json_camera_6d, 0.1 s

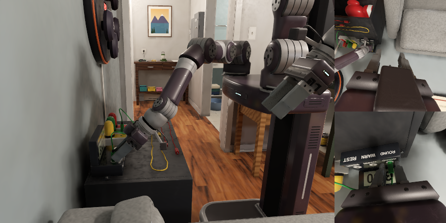R -166 144 773, -71 69 13, 10 29 -95, 27. L 240 -9 521, -64 72 25, -6 28 -96, 50. Base. Camera 414, 0 -96 -28
{"right": {"position": [-0.166, 0.144, 0.773], "rotation": [0.696, 0.661, 0.279, 0.104, 0.292, -0.951], "gripper": 0.027}, "left": {"position": [0.240, -0.009, 0.521], "rotation": [0.764, 0.631, 0.134, -0.064, 0.280, -0.958], "gripper": 0.050}, "base": [0.000, 0.000, 0.000]}

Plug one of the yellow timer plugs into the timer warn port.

{"right": {"position": [-0.163, 0.142, 0.773], "rotation": [0.700, 0.657, 0.282, 0.108, 0.293, -0.950], "gripper": 0.027}, "left": {"position": [0.238, -0.011, 0.525], "rotation": [0.763, 0.632, 0.134, -0.068, 0.285, -0.956], "gripper": 0.050}, "base": [0.000, 0.000, 0.000]}
